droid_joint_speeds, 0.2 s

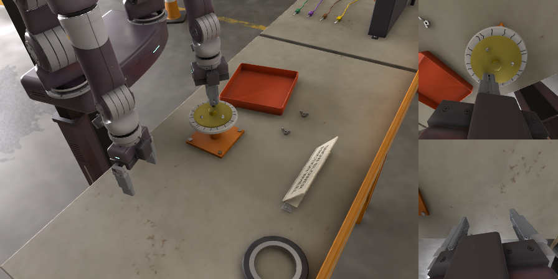R joints 24 14 36 122 0 8 -25, 292 -294 115, 0 0 -100, 0 -100 0, 94. L joints -30 24 27 110 -2 19 -21, 349 21 122, 1 1 -100, -80 -60 -1, 3. Torso joints 831. Base. Camera 724 -712 750, -35 63 -69, 91 40 -9

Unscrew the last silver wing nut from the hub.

[0.00, 0.00, 0.00, 0.00, 0.00, 0.00, 0.00, 0.00, -0.01, -0.03, 0.03, 0.01, -0.05, -0.03, 1.87, 1.00, 0.000, 0.000, 0.000, 0.00]
